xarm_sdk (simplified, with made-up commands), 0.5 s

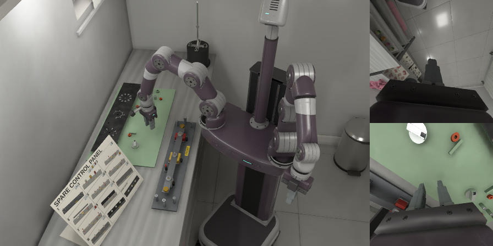R 142 -541 901, -1 1 -100, -16 -99 -1, 32. L 288 330 1143, 22 0 -98, 0 100 0, 0. Base. Camera 1126 557 2309, -55 -47 -69, -63 78 -3
right.set_servo_cartesian([141.8, -541.4, 901.4, -179.5, 0.9, -9.1])
right.set_gripper_position(285)
left.set_servo_cartesian([287.9, 329.7, 1143.3, -179.8, 12.5, 180.0])
left.set_gripper_position(0)
base.move(0.0, 0.0, 0.0)

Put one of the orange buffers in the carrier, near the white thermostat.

right.set_servo_cartesian([224.6, -627.2, 891.4, -179.6, 0.2, 17.7])
left.set_servo_cartesian([288.3, 329.3, 1143.3, -179.9, 12.5, 180.0])
base.move(-0.1, 0.0, 0.0)
